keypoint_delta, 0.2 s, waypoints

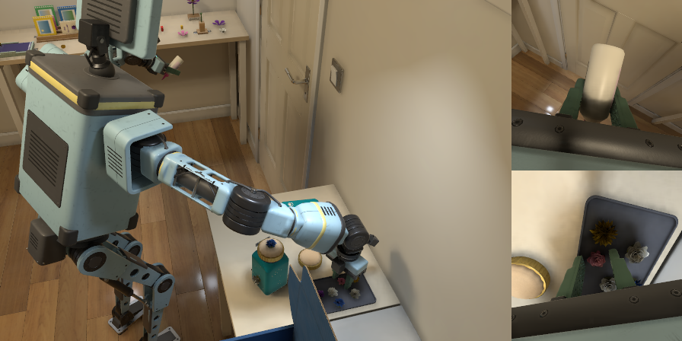R 260 1119 804, -1 100 -1, 64 0 -77, 36. L -337 950 1741, 66 59 45, 55 1 -83, 35. Base. Camera 1139, 0 65 76, 100 -1 0

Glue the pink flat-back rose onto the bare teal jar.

R500500500509499489490499511 L500500500497499503502499496 B500500500
